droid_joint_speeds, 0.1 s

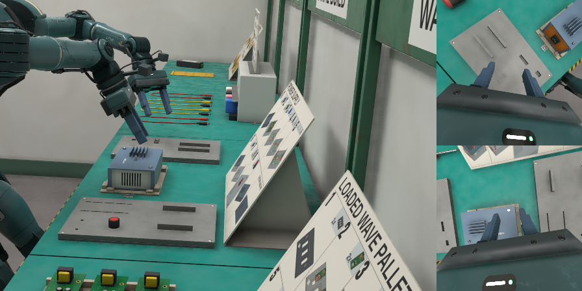R joints 97 38 -99 117 -116 73 75, 485 -99 139, 49 9 -87, 17 -99 0, 42. L joints 85 80 -93 120 -90 49 -8, 448 272 114, 40 -41 -82, -71 -70 0, 60. Torso joints 330. Base. Camera 789 -1439 508, -9 96 -27, 99 11 5

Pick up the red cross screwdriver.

[0.00, 0.02, 0.00, 0.01, 0.00, -0.01, 0.00, 0.62, 0.01, -0.01, 0.00, 0.01, -0.02, 0.01, 0.02, 0.46, 0.000, 0.049, 0.161, -0.23]
